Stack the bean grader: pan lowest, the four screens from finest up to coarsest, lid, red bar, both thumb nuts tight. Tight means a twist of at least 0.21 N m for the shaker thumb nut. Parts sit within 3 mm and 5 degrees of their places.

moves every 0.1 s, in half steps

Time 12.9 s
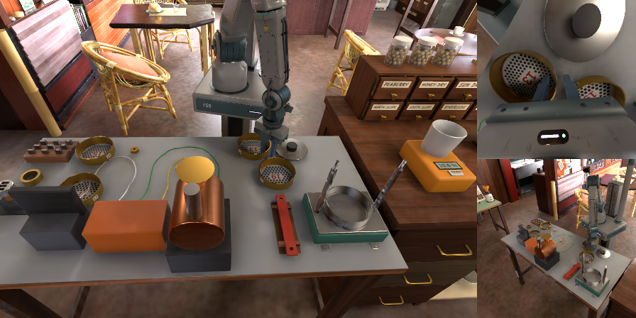C544 R532661425500600500579500439029e512518444

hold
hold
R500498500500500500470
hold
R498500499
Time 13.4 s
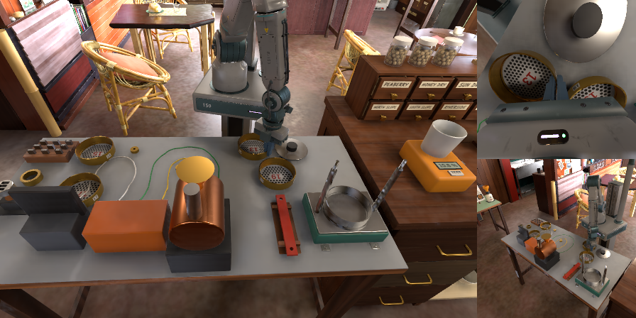C544 R532661425500600500579500439002e512519444

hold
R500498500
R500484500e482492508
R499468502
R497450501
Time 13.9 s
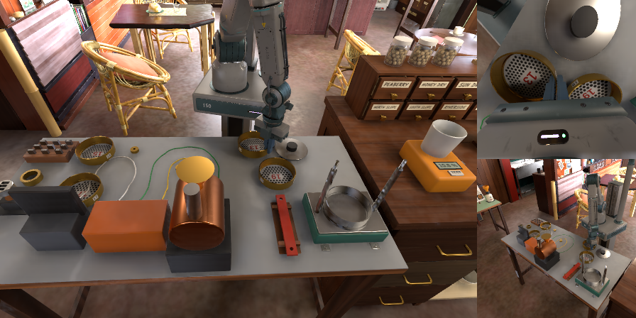C544 R532657425500600500579500439006e509517446

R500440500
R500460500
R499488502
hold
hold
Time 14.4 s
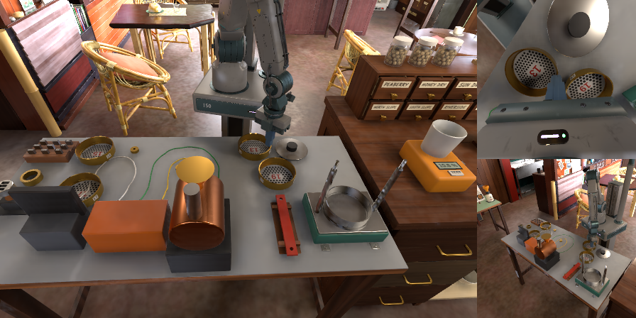C544 R532650425500600500579500439000e503512452

hold
R500500500500500500530
R500502500
R501518498
R502534496
